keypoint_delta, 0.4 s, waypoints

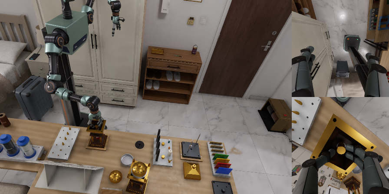R -266 1164 929, -1 100 0, 84 1 55, 25, tips 0 -21 145, 12 21 146, -12 21 146. L -207 796 1754, 0 100 0, -24 0 -97, 126, tips 0 75 145, 12 -74 147, -12 -74 147. Base. Camera 1377, 6 67 74, 100 -9 0

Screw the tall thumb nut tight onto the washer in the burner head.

R502500499534500484466500516t500500500i500500500m500500500 L500500500500500500500500500 B500500500
